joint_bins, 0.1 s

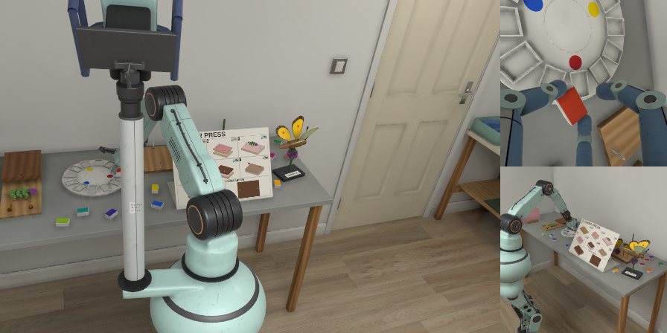R joints -24 50 89 27 0 29, 637 296 86, 54 27 -80, 74 -60 30, 42, tips 0 -30 147, 21 12 145, -27 17 146. Torso joints 309. Base. Camera -927 164 1113, 82 -22 -54, -18 -98 12

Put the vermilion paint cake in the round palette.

131 139 104 127 142 122 49 128 128 128 128 128 128 128 128 128 128 128 128 128
